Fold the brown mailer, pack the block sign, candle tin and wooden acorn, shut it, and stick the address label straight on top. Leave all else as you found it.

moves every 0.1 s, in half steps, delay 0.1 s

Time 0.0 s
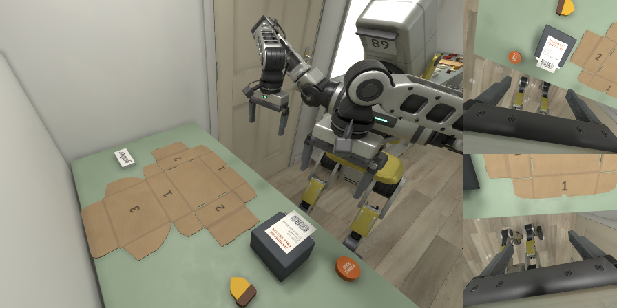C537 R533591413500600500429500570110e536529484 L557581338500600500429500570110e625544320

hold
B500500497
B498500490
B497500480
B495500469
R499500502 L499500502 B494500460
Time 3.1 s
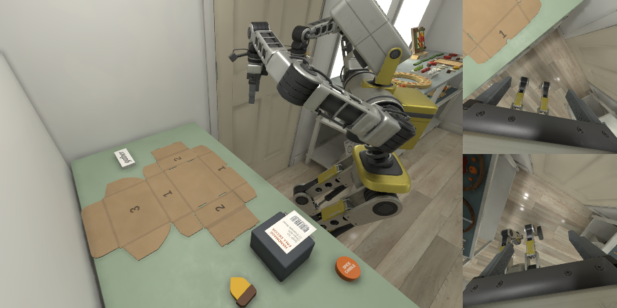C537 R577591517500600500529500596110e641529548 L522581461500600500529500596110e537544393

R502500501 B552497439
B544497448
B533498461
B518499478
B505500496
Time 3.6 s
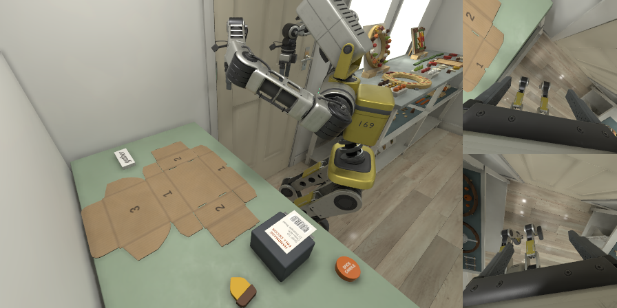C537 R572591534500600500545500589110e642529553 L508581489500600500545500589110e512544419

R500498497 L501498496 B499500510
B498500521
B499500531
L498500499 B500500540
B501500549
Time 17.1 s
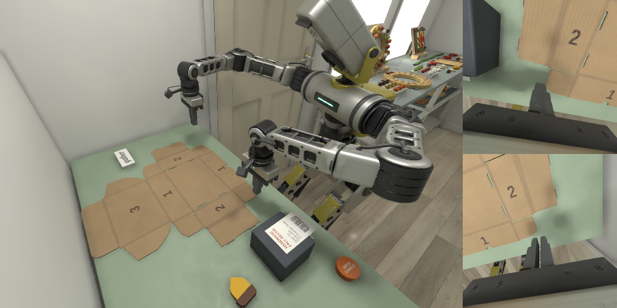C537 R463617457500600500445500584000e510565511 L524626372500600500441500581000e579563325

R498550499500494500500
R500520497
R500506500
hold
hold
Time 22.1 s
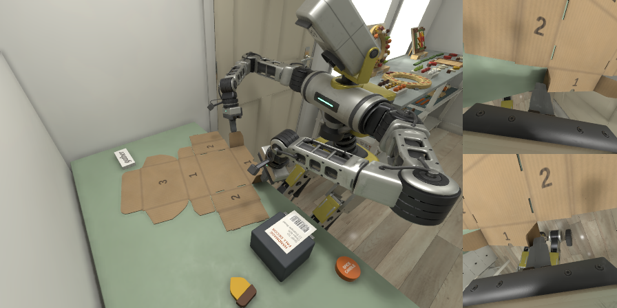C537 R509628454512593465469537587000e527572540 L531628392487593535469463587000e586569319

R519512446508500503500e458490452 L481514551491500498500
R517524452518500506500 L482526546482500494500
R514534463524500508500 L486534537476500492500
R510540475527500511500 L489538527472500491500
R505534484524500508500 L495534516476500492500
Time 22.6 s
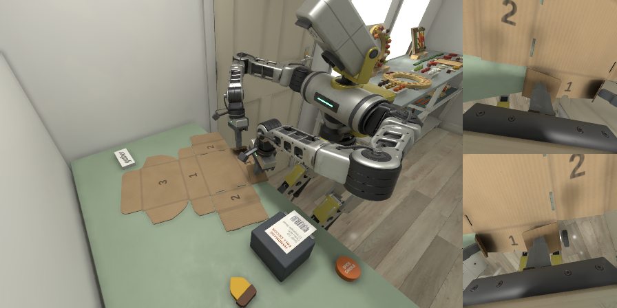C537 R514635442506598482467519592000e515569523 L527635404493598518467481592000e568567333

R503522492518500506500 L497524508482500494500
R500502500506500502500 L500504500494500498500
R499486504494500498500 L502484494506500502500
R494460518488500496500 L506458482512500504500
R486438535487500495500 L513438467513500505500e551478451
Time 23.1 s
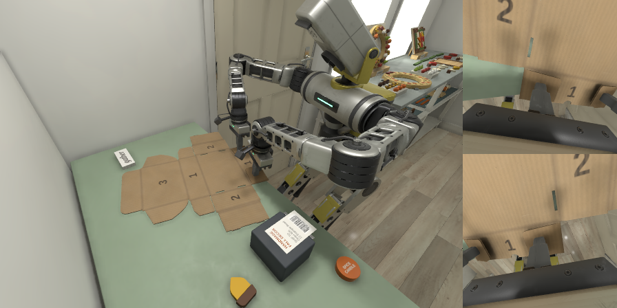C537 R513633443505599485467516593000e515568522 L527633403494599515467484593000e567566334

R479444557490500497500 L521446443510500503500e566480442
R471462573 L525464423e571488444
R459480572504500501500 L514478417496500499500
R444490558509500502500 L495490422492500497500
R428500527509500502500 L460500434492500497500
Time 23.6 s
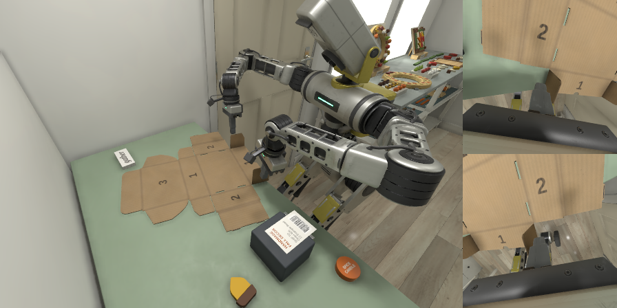C537 R503624460506598483467518593000e525568537 L531624384493598517467482593000e583563322

R415508502509500502500 L435508444491500495500
R410510488510500503500 L424510451490500497500
R410510485509500505500e463490443 L424510454490500497500e461500528
R411510487509500505500 L424508454491500498500e457502532
R410508485509500505500 L422508454491500498500e457504535
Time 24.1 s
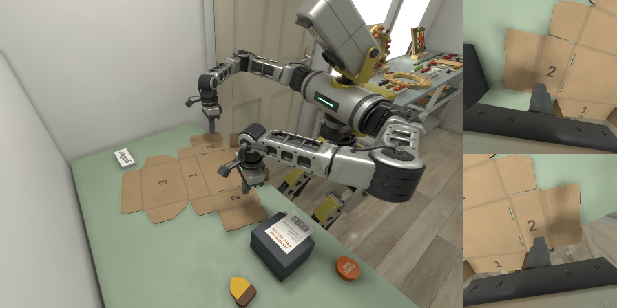C537 R479626458504600491466510594000e516566524 L511626369497600509466491594000e574564328

R410510485509500505500 L422510454491500498500
R411510487508500506500 L423510453490500497500
R414508486508500506500 L426510455491500498500
R421508487508500503500 L432506460491500498500
R449506491 L457504474
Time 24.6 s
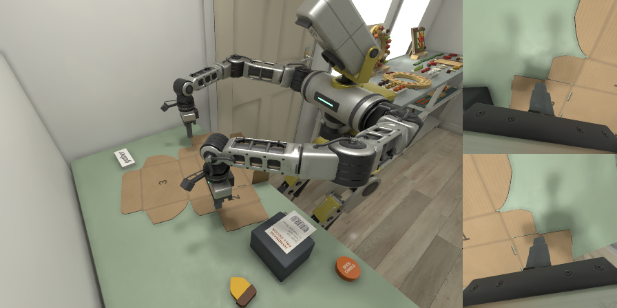C537 R456628455501600499466501594000e508568504 L491628357500600501466499594000e561568341

R478502496503500502500 L480502490
hold
R498500499 L497500500499500502500
hold
hold
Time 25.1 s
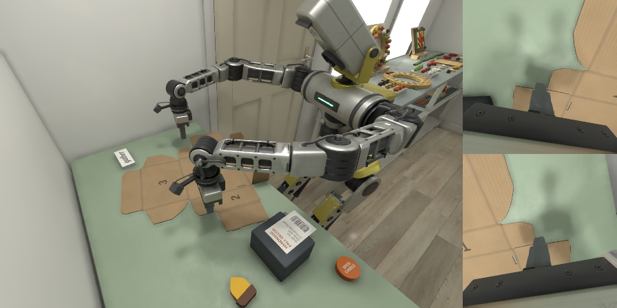C537 R453629454500600500466500594000e507569501 L488629356500600500466500594000e559569344

R504530505 L499530507
R507558511500502500500 L499560514500502500500
R504558508e501518508 L497558513e495522509
R501536498 L497536508
R505516487 L495516513
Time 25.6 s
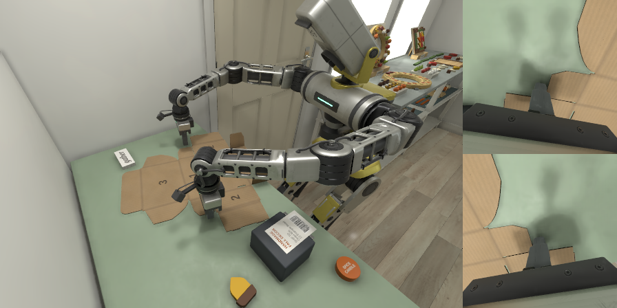C537 R454639455500600500467500594000e507573502 L488639358500600500467500594000e558573345

R508504481 L494504521
R506494482 L495494516
R503486490 L497486510
R504478488 L496478512
R505472487 L496472515
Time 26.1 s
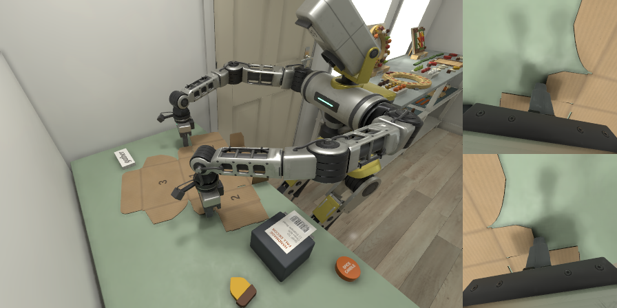C537 R454637453500600501467498594000e507572501 L487637360500600499467501594000e557573347

R505468484 L495468516
R506468479 L494468521
R508470476 L492470524
R507476478494500498500 L494476521504500501500
R500498500484500495500 L501498498516500505500
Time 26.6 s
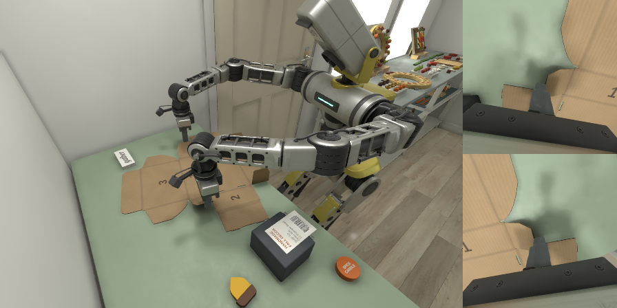C537 R455629450500600501467499595000e507569500 L486629363500600499467501594000e556569349

R490522525473498492500 L510522475527500508500
R491544528469500488500 L509544472530500511500
R495550513469500488500 L504550488531500512500e529536459
R501534493470500489500 L497534508531500512500
R507508478472500491500e504514511 L491508521527500511500
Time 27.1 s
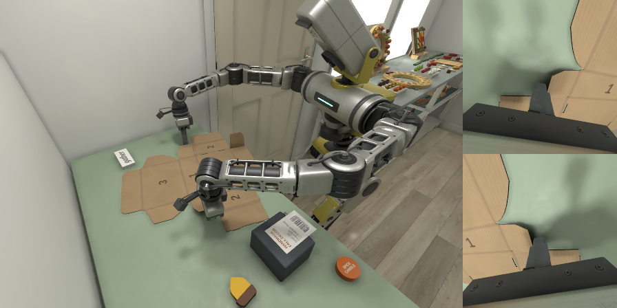C537 R454639453510596474468528591000e509578508 L487639360491596527468472590000e564577338

R510484475481500495500 L492482527519500508500
R509468472490500497500 L492468529
R515464461 L488464539504502501500
R518470451 L485470549
R517472452 L484474546
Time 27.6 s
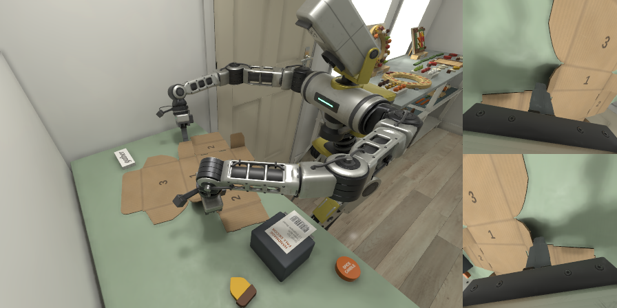C537 R457632446512593464469538587000e508576508 L484631368488593536470462588000e563577339

R517474452 L483474548
R518484448 L482484552
R519498444502500501500 L480498555498500499500
R519514446510500503500 L481512554491500498500e470494548
R517526452518500506500 L483526548482500494500e470490561
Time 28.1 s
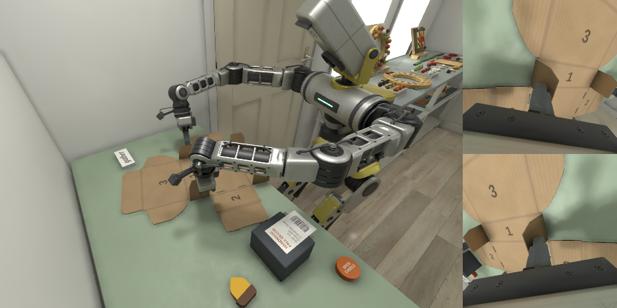C537 R462629431511594468469534589000e507574500 L479629382489594533469466589000e556575349

R513534464524500508500 L486534537476500492500e465498571
R510540475527500508500 L489540527472500491500
R505536484524500508500 L495534516475500493500
R503524492518500506500 L497524508482500494500
R500504500506500502500 L500504500494500498500
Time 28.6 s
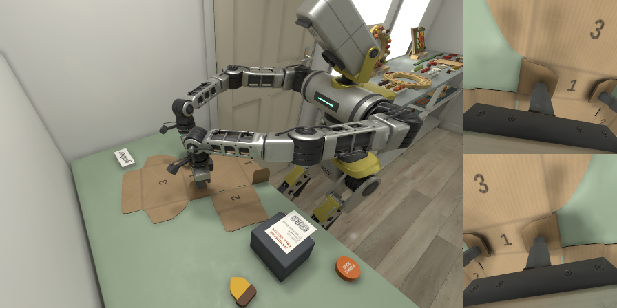C537 R464638425504599489467512594000e506573488 L477638389496599511467488594000e549576366

R498484506496500499500 L502484494505500504500
R494458518488500496500 L505458481512500504500
R489438534484500495500e501476544 L513438464515500504500
R480444558 L520444442510500503500
R473462577 L527462423
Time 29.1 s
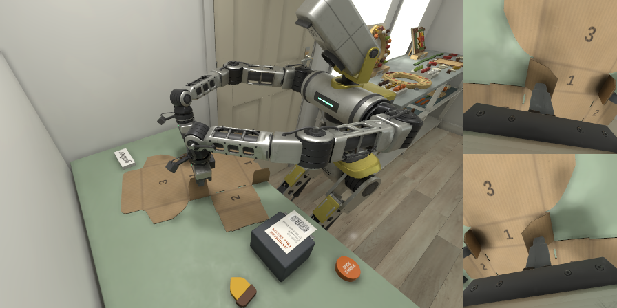C537 R462627433506598481468520592000e507569497 L480627381493598519468480592000e554571353

R472480587504500501500 L535480416496500499500e534476437
R477492591510500503500 L540492417490500497500
R489502593513500505500 L547502420487500495500
R496510593515500504500e517492554 L555510423487500495500
R500514594515500504500e516492551 L559514427487500495500
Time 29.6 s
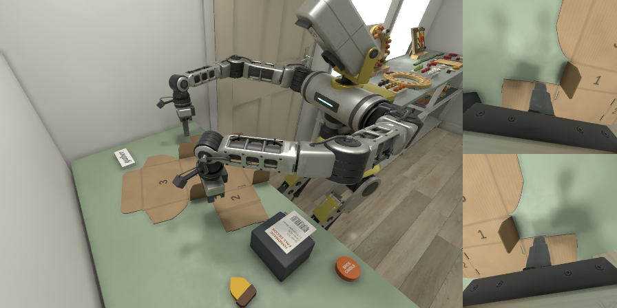C537 R457625458504599489467511594000e510568511 L492625358496599511467489594000e565567337

R500514591512500504500e521500554 L559516427487500495500
R500516588512500504500e520502549 L556514432488500496500
R500514581512500504500 L550512440489500494500
R501508551 L534508460492500497500
R500504523503500500500 L514504483
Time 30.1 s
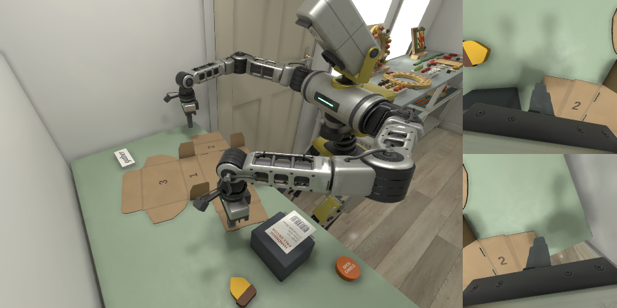C537 R457628479500600499467501594000e515568523 L506628342499600500467499595000e576566326

R499500507503500500500 L502502494
hold
L500500500
hold
R500506497 L500504500
R500532497 L500530503
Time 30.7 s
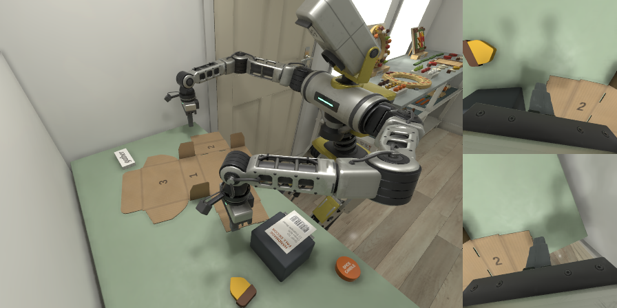C537 R457629480500600500467500594000e515568523 L506629341499600500467500594000e576566326

R501556498 L500556503
R502554497 L499556504
R504536495 L498538506
R505518487 L496516515
R507504478 L494502521
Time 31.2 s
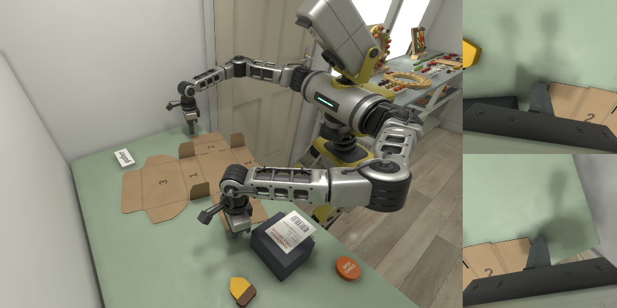C537 R458640479500600500467500594000e514572522 L506640342500600500467500594000e575571326

R506494482 L495494516
R504486488 L495486509
R503474487 L496474512
R504466485 L493466515e496480505
R508464481 L492462519e491476508
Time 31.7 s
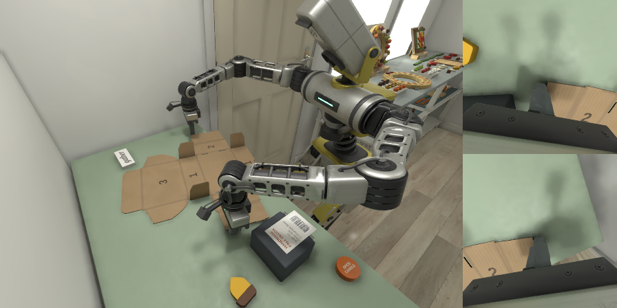C537 R458636477499600501467498594000e514571522 L505636344500600499467501594000e574569327

R508464476 L493462525503500500500
R511464470e496478489 L492464529
R511466466 L489468534
R514470460 L486472540
R514478460 L486478540
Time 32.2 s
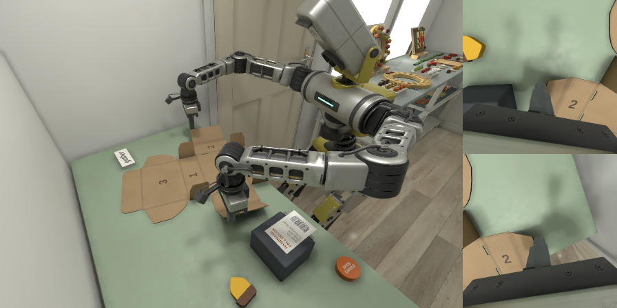C537 R460626472499600501467499594000e513566519 L503626349500600499467501594000e572564330

R510490467 L490488533
R505502484 L494502518
R493526515 L504528485
R484548543 L515552458
R482554552 L517556452
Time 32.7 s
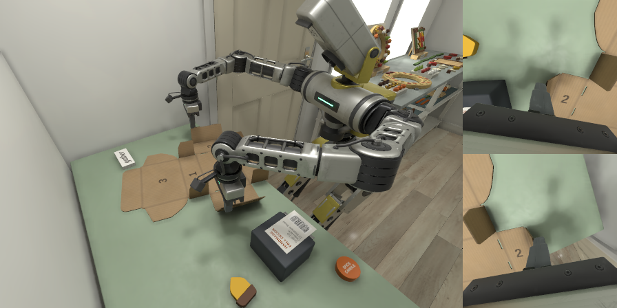C537 R461627470500600500467500594000e514568520 L503627350500600499467501594000e572566329

R484538543500498500510 L515542458502502501510
R493482525500486503506 L510500475502516501507
R504428501502472507497 L503458492500530503505e512476494
R528418477502468507500 L499438507500536503500
R554440456504468505507e511470511 L501444518502538501504
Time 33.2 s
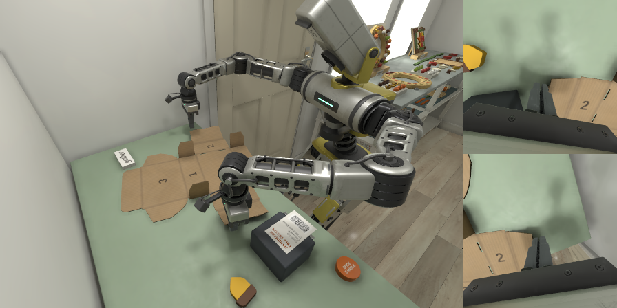C537 R460623476497600501454498589002e516566524 L505627344498600501482499598009e576565326

R568466442504466505500e508474506 L499460534500538503500
R575480437504466505500 L497472549500536503505
R579488435504466505500 L497484559502536501500
R579490435504466505505 L496492560502536501504
R577490433504468505500 L498496562500536503500
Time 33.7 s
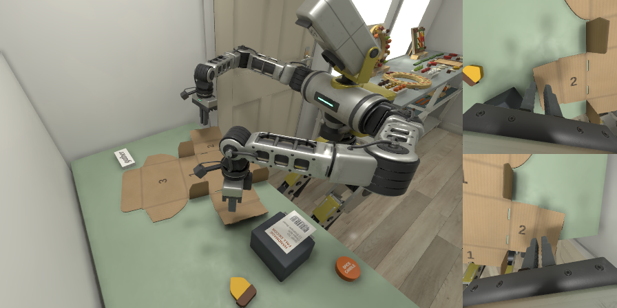C537 R480615460490600502428492569013e516561523 L505619356497600502518498598021e573562329

R577490433502468504500e489482471 L498496562502536504504
R580492436502466504500e489478466 L496496560503538502500
R582494437502466504504 L496496560502538501504
R584502441502466504500 L498496562500536503500
R588514449504466505503 L498496562500536503504e479496524
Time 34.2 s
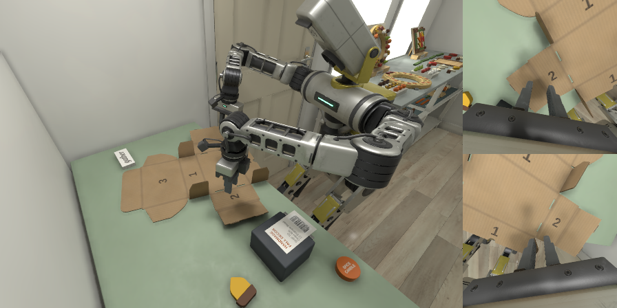C537 R502613442485599501411486543017e512556512 L504617373496600505551498586029e568562334

R590520453502466507500 L496498560502536501500e480494525
R590524456501466506500 L497500559503536502505e476498527
R592524457502468504500 L494510556502536504500
R589524458504468505505 L492524552500536503504
R587526454504466505500 L491538541502536501500
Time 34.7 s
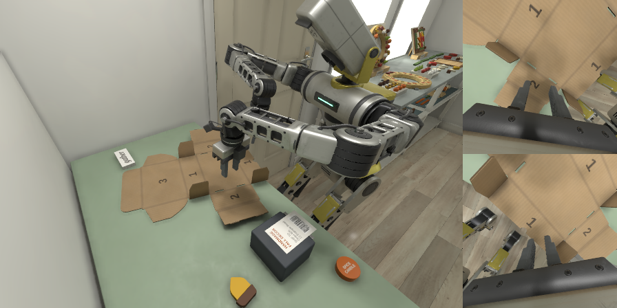C537 R527619429479598498403479512025e509554493 L503619389496600507578499563042e562563342

R583528448502466504500e504494397 L491548528503538502504
R569530434502466504500 L490556520502538504500
R549532421504466505505 L491554515500534503500
R532534416504468505500 L494534508502520501500
R522532420502472504500
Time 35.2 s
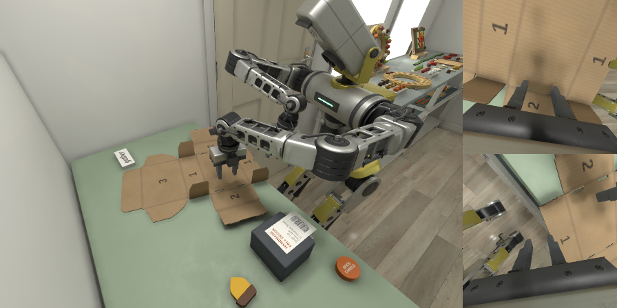C537 R544626414475597494405475482030e511555469 L500631396497599510593500536046e558570345

R511520447500482503500
R504508478499492502500
hold
R498500499
hold
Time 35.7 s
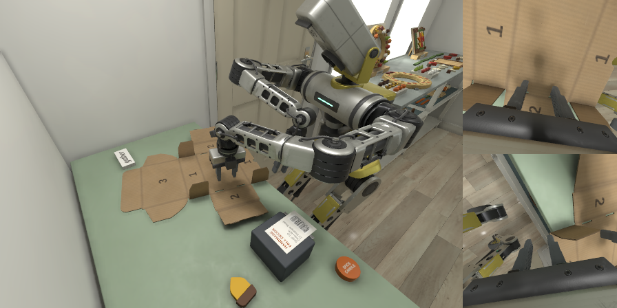C537 R548631402474596491409472468030e514559458 L500632396497599510594500533046e558571345

hold
R493500499 L498534506
R486500499 L495562509e489526514
R481500498 L498546506
R479498494 L499516502499502502500
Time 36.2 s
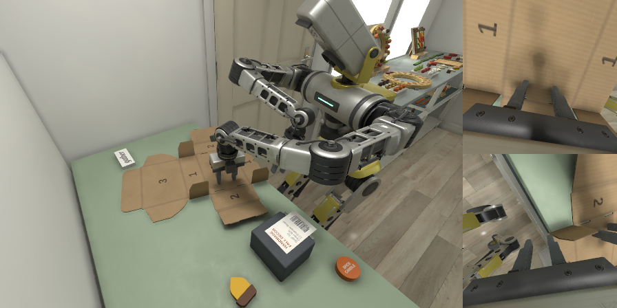C537 R546631402474596491409472469030e514558459 L500639397496599510594500533046e557574347

R475490490
R470476489
R461472488
R455476486
R451480485
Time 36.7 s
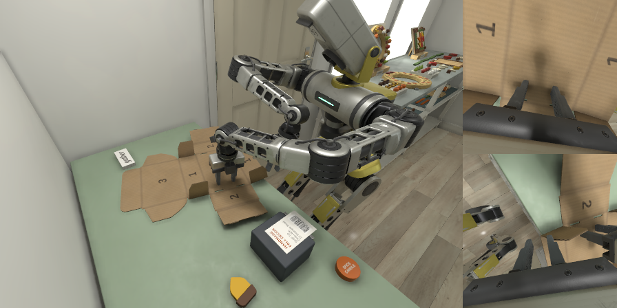C537 R540627400475596491409473468028e513557462 L499639397496599510595501532045e557574347

R457486490
R500500520
R539514554e499494514
R512534563500500503500e489504534
R463550560499500504500e480516558
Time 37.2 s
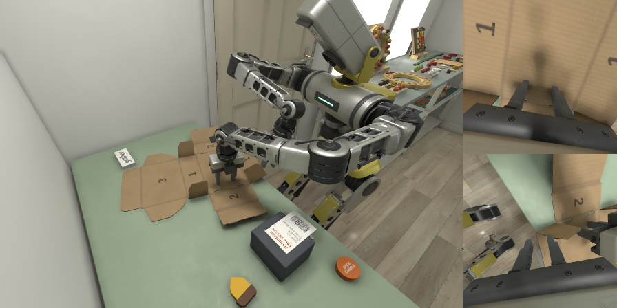C537 R539624403474596491409472469030e512555466 L499639397496599510595500532045e557574347

R452556562498500506500
R463552560498500506500
R467528533498500509500
R466502501496500512500
R470480489491498505500
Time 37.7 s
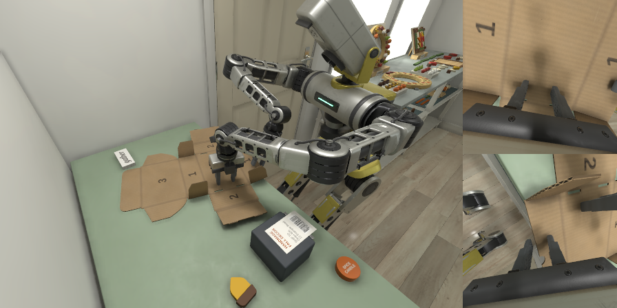C537 R528636418467594488412465469030e508560480 L499639397496599510595500532045e557574347

R470466489486496499500
R461466488481494495500
R458472485479492494491
R460484486479490494500
R469496488478492493472
